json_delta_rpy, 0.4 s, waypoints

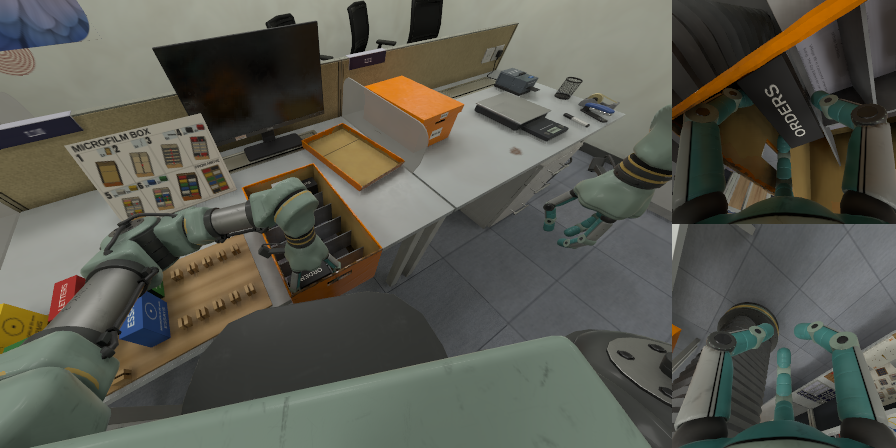R 291 -545 230, -2 1 -100, -86 -50 1, 28, tips 0 -22 147, 19 11 147, -19 11 147. L 338 -3 100, -17 -8 -98, 92 34 -18, 69, tips 0 43 147, 39 -20 147, -35 -20 147. Base. Head -10 52. Camera 99 -16 623, 60 -10 -79, -17 -98 0

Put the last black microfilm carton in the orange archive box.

{"right": {"position": {"x": -0.1, "y": 0.1, "z": 0.1}, "thumb": {"thumb_x": 0.0, "thumb_y": 0.6, "thumb_z": 0.0}, "index": {"index_x": 0.1, "index_y": 0.1, "index_z": 0.0}, "middle": {"middle_x": -0.3, "middle_y": 0.2, "middle_z": 0.1}}, "left": {"position": {"x": 3.4, "y": 1.7, "z": 19.8}, "rotation": {"roll": 0.1, "pitch": -0.1, "yaw": 0.2}, "grip": 0.50, "thumb": {"thumb_x": 0.0, "thumb_y": -1.7, "thumb_z": 0.1}, "index": {"index_x": 1.8, "index_y": -5.6, "index_z": -0.1}, "middle": {"middle_x": -0.9, "middle_y": -0.7, "middle_z": 0.0}}}
